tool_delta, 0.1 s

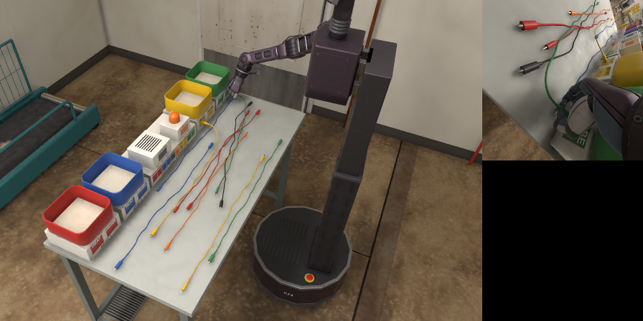R 14 1241 1726, -19 93 33, -35 25 -90, 0, tips 14 29 90, 16 46 91, 5 38 52, -8 37 46, -18 35 43. Base. Camera 1262, 3 70 71, 100 -4 0

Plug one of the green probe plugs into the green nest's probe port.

R499500500500500500499t501507497i502490494r500500500l501499500
